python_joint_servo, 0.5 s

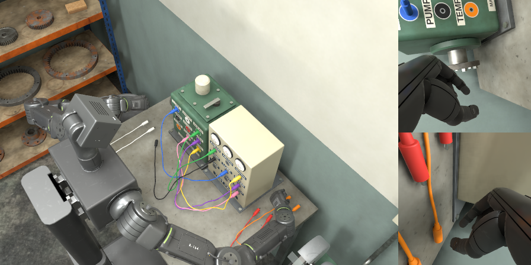R joints 40 47 -46 59 124 -44 -146, 636 -330 39, 80 6 -60, -7 100 0, 10, tips 12 24 104, 13 55 105, 5 37 63, -8 33 55, -18 33 50. L joints -37 62 16 141 13 -53 -4, 412 361 142, 47 57 -67, -77 64 0, 9, tips 12 -24 104, 13 -55 105, 5 -36 62, -8 -34 56, -18 -33 50. Torso joints 791. Base. Camera -48 -689 1464, 35 47 -81, 80 -60 -1
right.servo_j([0.694, 0.828, -0.799, 1.035, 2.164, -0.773, -2.540])
right.gripper.move(0.010)
right.move_thumb(0.012, 0.024, 0.104)
right.move_index(0.013, 0.055, 0.105)
right.move_middle(0.005, 0.037, 0.063)
right.move_ring(-0.008, 0.033, 0.055)
right.move_little(-0.018, 0.033, 0.050)
left.servo_j([-0.642, 1.090, 0.285, 2.459, 0.227, -0.931, -0.077])
left.gripper.move(0.009)
left.move_thumb(0.012, -0.024, 0.104)
left.move_index(0.013, -0.055, 0.105)
left.move_middle(0.005, -0.036, 0.062)
left.move_ring(-0.008, -0.034, 0.056)
left.move_little(-0.018, -0.033, 0.050)
torso.move(0.791)
base.move(0.000, 0.000, 0.000)

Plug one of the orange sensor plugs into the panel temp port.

right.servo_j([0.682, 0.745, -0.766, 0.897, 2.174, -0.801, -2.646])
right.move_thumb(0.012, 0.023, 0.104)
left.move_index(0.012, -0.055, 0.105)
